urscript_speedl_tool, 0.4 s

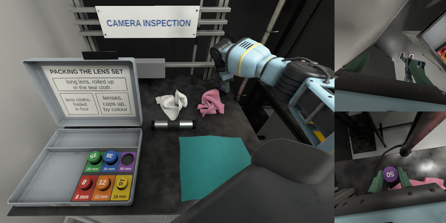R 303 424 602, 37 93 4, 10 1 -100, 39. L -545 182 -83, 0 100 0, 87 0 50, 110. Base. Head -30 45. Camera 465, 0 71 71, 100 0 0

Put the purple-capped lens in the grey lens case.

speedl(in_tool([0.035, 0.000, -0.092, 0.00, 0.00, 0.00]), a=5) # right
rq_move(174) # right
speedl(in_tool([0.000, 0.000, 0.000, 0.00, 0.00, 0.00]), a=5) # left
rq_move(0) # left
set_base([0.000, 0.000, 0.000])
set_head([0.00, 0.00])
